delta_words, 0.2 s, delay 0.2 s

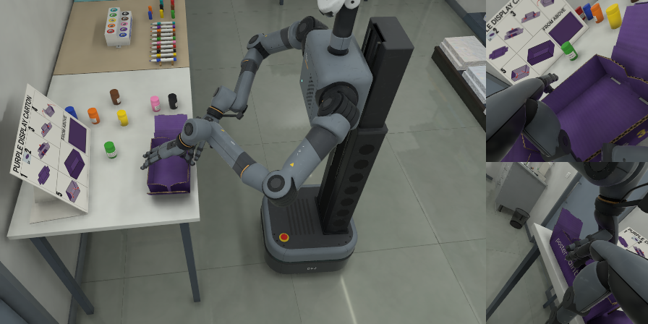R -130 1151 1041, -19 94 -28, -52 -34 -79, 96, tips 17 -13 122, 29 106 123, 6 105 125, -13 40 67. L -240 1134 960, -1 100 1, 100 1 2, 96, tips 13 29 114, 33 -143 96, 6 -137 114, -22 -144 97. Base. Camera 1989, 1 76 65, 100 -2 0

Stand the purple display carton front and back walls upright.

R right 21 up 26 away 35 tipaway 5 ccw 3 tipright 4 close 1t500500500i500500500m500503499r500500500 L left 3 down 4 away 1 tipaway 0t500502499m500504505r500500500 B500500500
